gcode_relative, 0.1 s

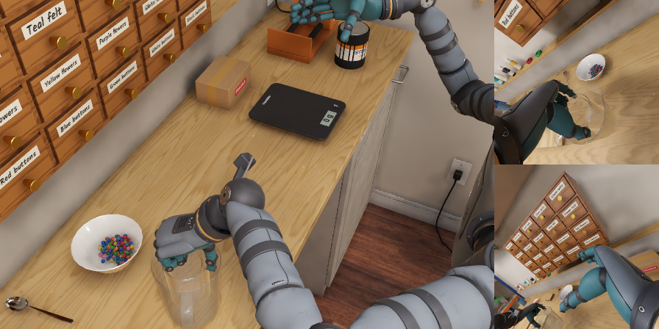R 470 -216 372, 26 95 -19, 96 -23 14, 96, tips 15 -12 123, 21 106 124, 4 106 125, -13 107 122, -28 104 102. L 512 240 147, 0 0 -100, -97 -25 0, 50, tips 15 -3 126, 15 -91 127, 6 -45 63, -11 -43 56, -22 -42 51. Camera 179 647 883, 33 -63 -70, -89 -45 -1

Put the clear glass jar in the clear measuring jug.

T2 G91 G1 X0.3 Y0.0 Z-4.4 A0.0 B0.0 C0.0 S34.9
